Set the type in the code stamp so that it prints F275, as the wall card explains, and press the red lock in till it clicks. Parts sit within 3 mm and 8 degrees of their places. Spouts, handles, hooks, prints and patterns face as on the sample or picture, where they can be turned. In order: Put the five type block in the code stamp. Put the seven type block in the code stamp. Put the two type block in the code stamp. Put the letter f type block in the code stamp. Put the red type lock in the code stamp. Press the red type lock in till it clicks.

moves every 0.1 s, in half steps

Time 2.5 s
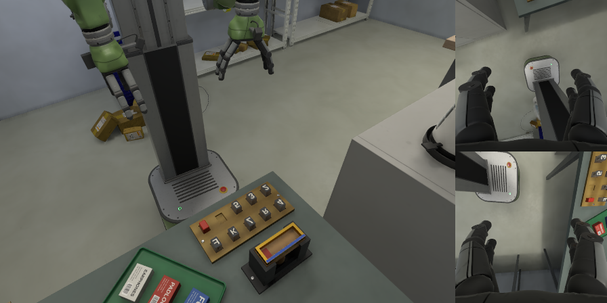C544 R430588393508600498555494417126t518426647i518574647m482574647r482426647e395554458 L507588426496600492404494472126t518574647i518426647m482426647r482574647e486554498

hold
B501500503
B505499512
R500500500 L500500500 B511499525
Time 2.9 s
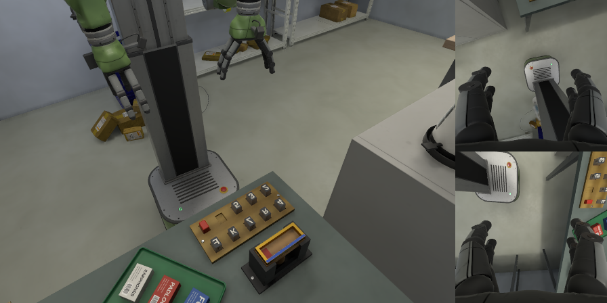C544 R432588392508600498556494417126t518426647i518574647m482574647r482426647e396555457 L508588427496600492404494471126t518574647i518426647m482426647r482574647e486554498

B516499537
B520499548
B524498557
B528498564
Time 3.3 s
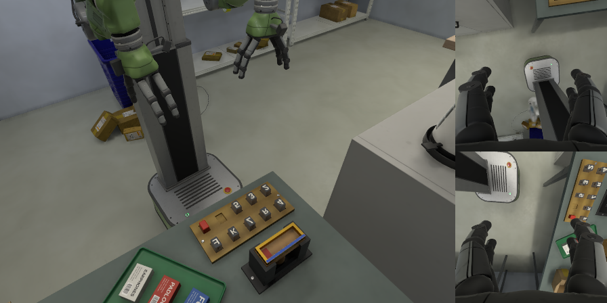C544 R452588384508600500569494428126t518426647i518574647m482574647r482426647e405555444 L522588430497600492410494456126t518574647i518426647m482426647r482574647e488554498

B530498570
B531499574
B532499576
B533499576
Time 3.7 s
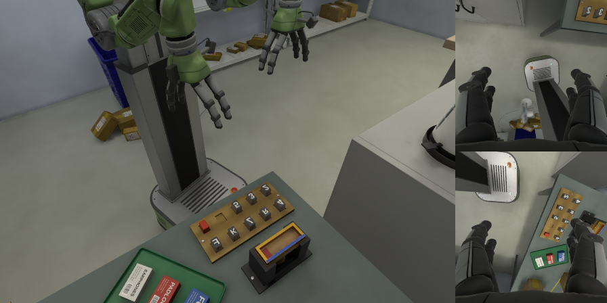C544 R482588378508600502583495445126t518426647i518574647m482574647r482426647e422554427 L539588439499600491423494437126t518574647i518426647m482426647r482574647e491554497

B531498574
B529498569
B527499563
B524499555
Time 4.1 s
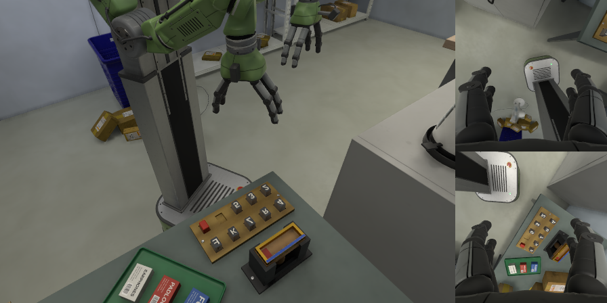C544 R510588379507600503593495463126t518426647i518574647m482574647r482426647e441554414 L554588450501600492437494422126t518574647i518426647m482426647r482574647e494554497

L496498504 B519499545
B514499534
B509499522
B504499510
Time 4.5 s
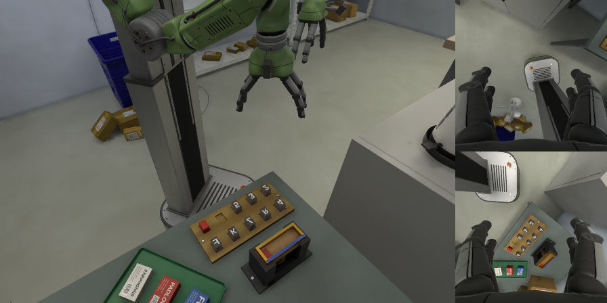C544 R521588381507600504596495471126t518426647i518574647m482574647r482426647e452554409 L559588456501600491444494417126t518574647i518426647m482426647r482574647e496554498

hold
hold
hold
hold
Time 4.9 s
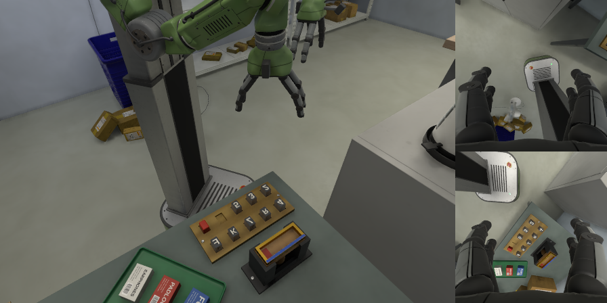C544 R521588381507600504596494472126t518426647i518574647m482574647r482426647e452554409 L558588456502600492445494417126t518574647i518426647m482426647r482574647e496554498

hold
R500502500498492502500t500504500i500496500m500496500r500504500
R496504498496484504500t500510500i500490500m500490500r500510500
R490506497495476508500t500512500i500488500m500488500r500512500e502496498
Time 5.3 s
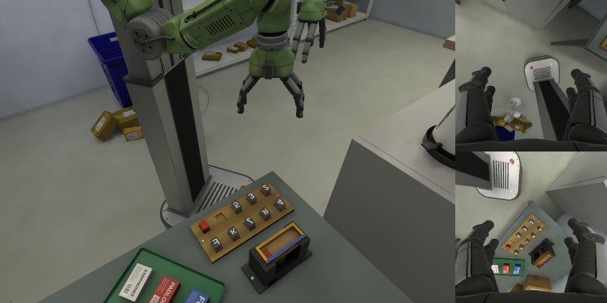C544 R521589381504600503598496480118t518433647i518567647m482567647r482433647e452554409 L559588456502600492445494417126t518574647i518426647m482426647r482574647e496554498

R488508495493468511500t500510500i500489500m500489500r500511500e504498496
R490510495493466511500t500507500i500489500m500489500r500511500e504498496
R490508495495466510500t500506500i500489500m500489500r500511500e504496498
R489510493495466512500t500505500i500489500m500489500r500511500
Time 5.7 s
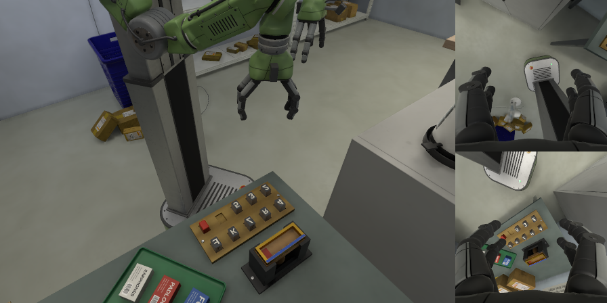C544 R518591380496600498600504506094t518443647i518553647m482553647r482447647e453553408 L558588456502600492445494417126t518574647i518426647m482426647r482574647e496554498

R489510491495466512500t500506500i500489500m500489500r500511500
R487510491495468512500t500507500i500489500m500489500r500511500e504498498
R487510491497468512500t500508500i500489500m500489500r500511500e504502498
R487510489497468512500t500509500i500496500m500496500r500504500e504500498
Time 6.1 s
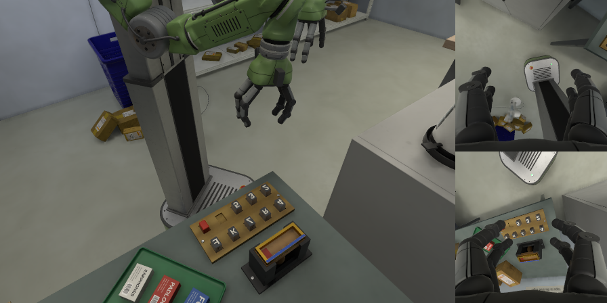C544 R516593377487599493594514530073t518452647i518541647m482541647r482459647e454552408 L558588456502600492445494417126t518574647i518426647m482426647r482574647e496554498

R487510489497466514500t500509500i500496500m500496500r500504500e504498498
R487512489497466514500t500509500
R487512487497468514500t500500499i500493499m500493499r500507499
R487512487499468516500t500509498i500481496m500481496r500519496
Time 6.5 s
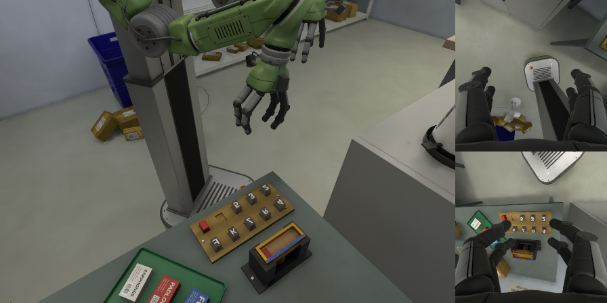C544 R513596374479597487582525552062t518459647i518536647m482536647r482464647e455551407 L558588456502600492445494417126t518574647i518426647m482426647r482574647e496554498

R487512487499468516500t500502500i500498500m500498500r500502500e508500497
R487512485501468516500i500505501m500505501r500495501e508506497
R487512485501470516500e508504497
R487512485501470518500e508502497
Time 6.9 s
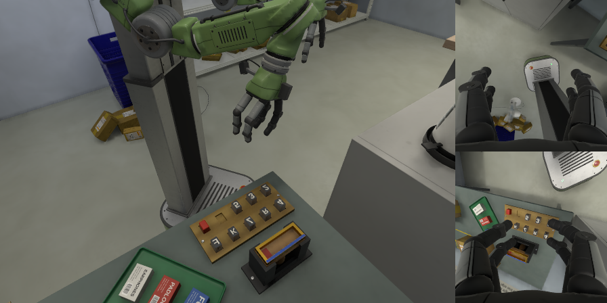C544 R510599371470594482563534570059t518462647i518537647m482537647r482463647e456552407 L558588456502600492445494417126t518574647i518426647m482426647r482574647e496554498

R487514485501468518500e508504497
R489512483503470518500e508504497
R487512483503470518500e508504497
R487514485503470520500e508506497
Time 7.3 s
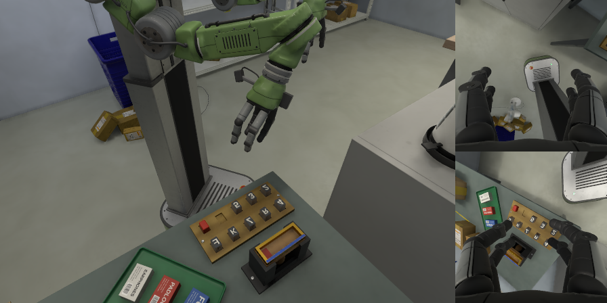C544 R507602367462589476540539583060t518462647i518538647m482538647r482462647e458552406 L559588456502600492445494417126t518574647i518426647m482426647r482574647e496554498

R489514485503470520500
R489514483505472520500
R489516483508472522500e510506497
R489516483508472522500e510508497
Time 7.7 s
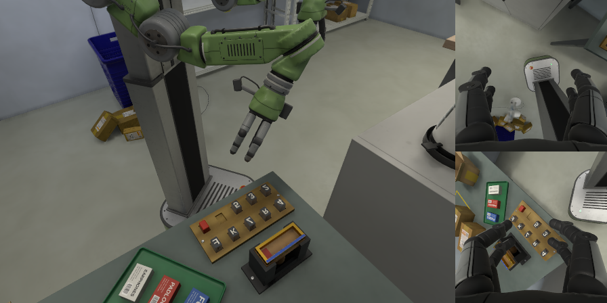C544 R505604363455585472518539590060t518462647i518538647m482538647r482462647e460553405 L558588456502600492445494417126t518574647i518426647m482426647r482574647e496554498

R489514483508472522500
R491514483508472522500
R491516483508472522500
R491518483510474521500
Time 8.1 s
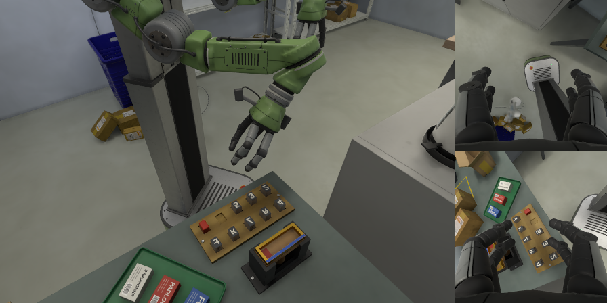C544 R502608358447578466489533594060t518462647i518538647m482538647r482462647e463554404 L558588456502600492445494417126t518574647i518426647m482426647r482574647e496554498

R491518483510476521500
R491518485510476521500
R491518485512474523500
R493518484512474523500
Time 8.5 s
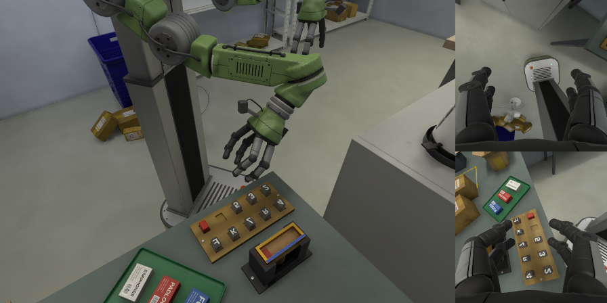C544 R501612355441572462469523592060t518462647i518538647m482538647r482462647e466555403 L559588456502600492445494417126t518574647i518426647m482426647r482574647e496554498

R493520484512476523500
R493520484512478523500
R493518484512478523500
R495516488511482519500
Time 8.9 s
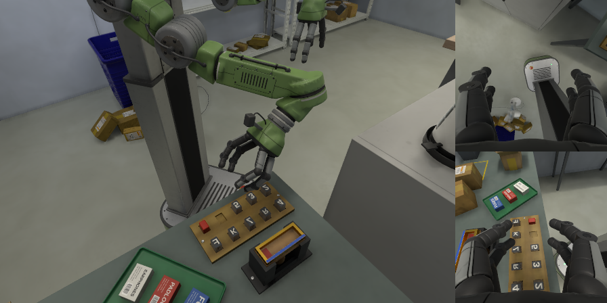C544 R499616351436564458450507587060t518462647i518538647m482538647r482462647e469556402 L559588456502600492445494417126t518574647i518426647m482426647r482574647e496554498

R495514490507486514500
R498506496504492506500
R498502500
R498498500500500500500
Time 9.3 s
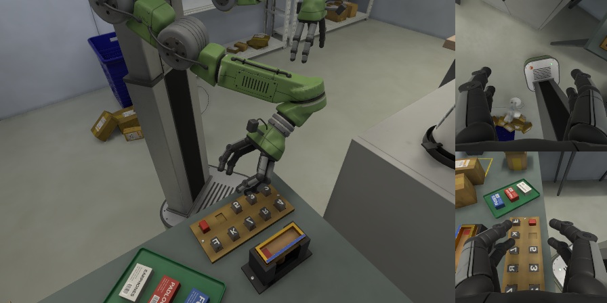C544 R499618350434562457445500583060t518462647i518538647m482538647r482462647e471557402 L559588456502600492445494417126t518574647i518426647m482426647r482574647e496554498

hold
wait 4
R496498502
hold
hold
